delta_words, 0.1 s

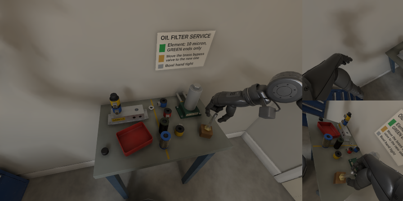R 263 385 306, 0 100 0, -79 0 61, 16, tips 15 25 124, 15 69 125, 6 43 74, -10 40 66, -22 40 59. L -449 120 244, 0 100 0, 21 0 -98, 96, tips 15 12 123, 21 -106 124, 4 -106 125, -13 -107 122, -28 -104 102. Base. Head -12 38. Camera 1308, 2 70 71, 100 -2 0

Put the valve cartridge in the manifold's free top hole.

R down 1 tipaway 0 close 8t500505499i500497499m500500499r500500500l500500500 B500500500
